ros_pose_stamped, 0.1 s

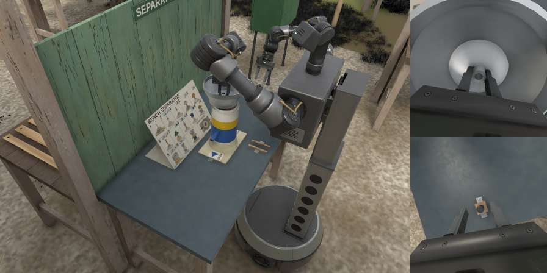R 421 -431 136, 3 42 -91, 100 -7 0, 50. L 410 99 336, 0 1 -100, -90 -43 -1, 27. Base. Camera -134 1179 1194, 37 -62 -69, -86 -52 0
right_pose: {position: {x: 0.4208, y: -0.4311, z: 0.1356}, orientation: {x: -0.714, y: -0.666, z: -0.159, w: 0.148}}
right_gripper: {position: 0.0503}
left_pose: {position: {x: 0.4098, y: 0.0985, z: 0.3359}, orientation: {x: -0.846, y: 0.533, z: 0.003, w: 0.005}}
left_gripper: {position: 0.0274}
base: {forward: 0.0000, left: 0.0000, turn_left: 0.000}

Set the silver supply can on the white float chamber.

right_pose: {position: {x: 0.4205, y: -0.4309, z: 0.1347}, orientation: {x: -0.715, y: -0.665, z: -0.160, w: 0.146}}
left_pose: {position: {x: 0.4009, y: 0.0882, z: 0.3308}, orientation: {x: -0.847, y: 0.531, z: 0.002, w: 0.004}}
left_gripper: {position: 0.0005}
